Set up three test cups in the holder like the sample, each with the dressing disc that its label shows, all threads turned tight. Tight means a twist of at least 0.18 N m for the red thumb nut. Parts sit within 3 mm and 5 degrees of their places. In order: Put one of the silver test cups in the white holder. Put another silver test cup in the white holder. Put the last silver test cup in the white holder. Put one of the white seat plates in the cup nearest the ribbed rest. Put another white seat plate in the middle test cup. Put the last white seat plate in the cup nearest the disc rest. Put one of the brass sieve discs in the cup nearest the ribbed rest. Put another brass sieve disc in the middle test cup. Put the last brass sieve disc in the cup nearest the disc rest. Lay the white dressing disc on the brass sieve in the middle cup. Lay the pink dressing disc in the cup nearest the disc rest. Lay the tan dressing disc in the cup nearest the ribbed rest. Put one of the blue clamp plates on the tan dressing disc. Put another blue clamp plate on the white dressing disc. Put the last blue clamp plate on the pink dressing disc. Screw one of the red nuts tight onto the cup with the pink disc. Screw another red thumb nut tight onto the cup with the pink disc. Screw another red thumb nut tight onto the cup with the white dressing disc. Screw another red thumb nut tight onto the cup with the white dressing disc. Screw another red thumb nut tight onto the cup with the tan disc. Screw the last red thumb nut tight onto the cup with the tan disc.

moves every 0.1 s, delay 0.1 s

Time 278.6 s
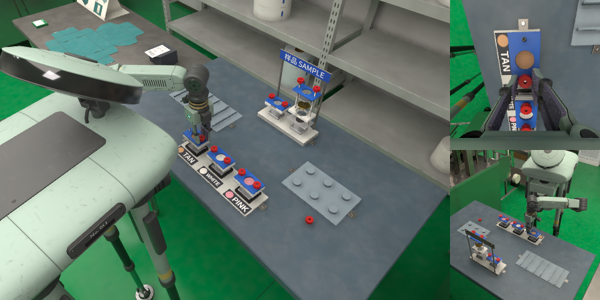C546 R476701453500600500576500565025e387653461

hold
R500500500500504500500
R500500500500524500500
R500500500500544500490
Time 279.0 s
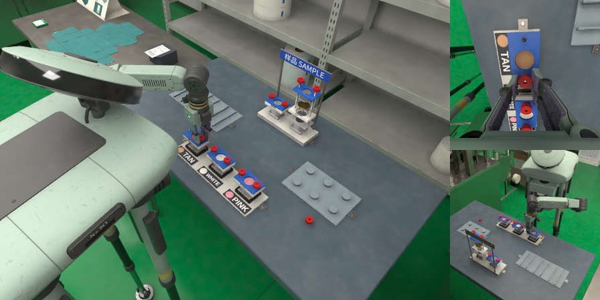C546 R476701453500600500578500563024e387654461

R500500500500554500500e507522515
R501500500500557500500e504511508
R500500500500558500500e503505504
R500500500500557500500e501501501
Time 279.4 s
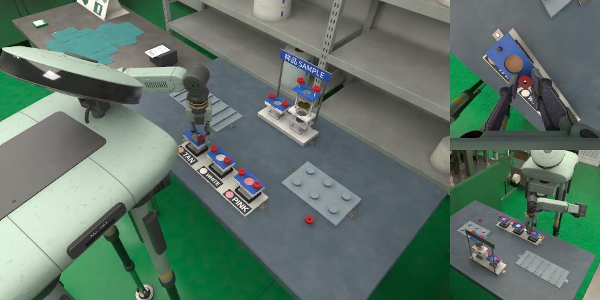C546 R476701453500600500600500496023e389662467

R500500500500557500500e500500500
R500500500500558500500e500498499
R500500500500556500500e500500500
R500500500500556500500e500497498
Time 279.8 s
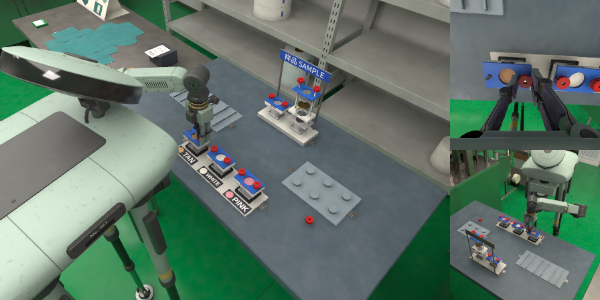C546 R476701453500600500563500422023e389662467

R500500500500558500500e501500500
R500500500500557500500e501503502
R500500501500556500500e501501501
R501500501500557500500e499497499
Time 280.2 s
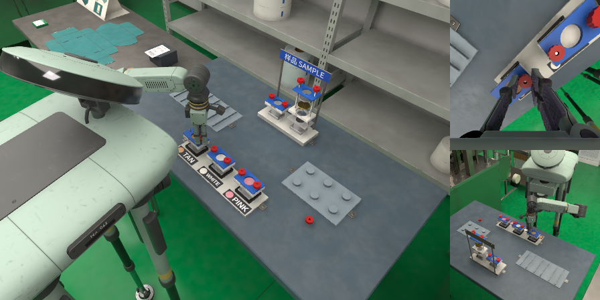C546 R476702453500600500485500401023e390662467

R500500500500557500500e499497499
R500500500500557500500e501501501
R500500500500558500500e500500500
R501500500500557500500e500501501
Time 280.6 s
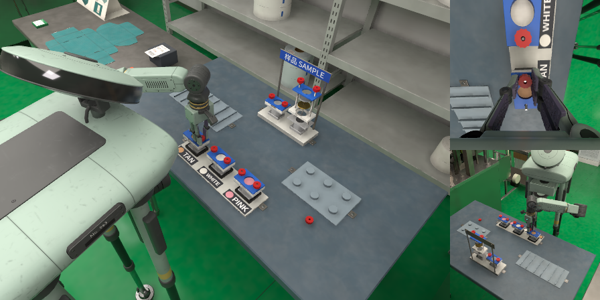C546 R476702453500600500417500445023e390662467

R500500500500557500500e500500500
R500500500500556500500e500500500
R500500500500556500500e498497498
R500500500500557500500e499500500
